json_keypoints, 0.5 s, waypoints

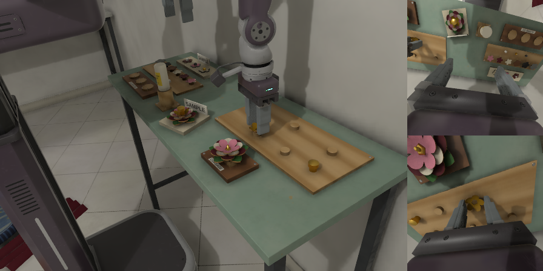R 383 -303 37, 0 0 -100, 15 99 0, 39. L 349 -22 257, 0 0 -100, 0 100 0, 94. Base. Camera -4 -791 423, 37 75 -55, 86 -50 -11
{"right": {"points": [383.3, -303.1, 157.1, 378.5, -332.2, 37.0, 387.6, -273.5, 37.1]}, "left": {"points": [349.7, -22.7, 376.6, 349.5, 34.5, 256.7, 349.5, -79.5, 256.5]}, "base": [0.0, 0.0, 0.000]}

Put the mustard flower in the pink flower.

{"right": {"points": [384.0, -303.1, 156.8, 379.2, -330.2, 36.8, 387.6, -275.4, 36.9]}, "left": {"points": [349.7, -22.7, 376.6, 349.6, 34.4, 256.7, 349.6, -79.6, 256.6]}, "base": [-0.1, 0.0, 0.000]}
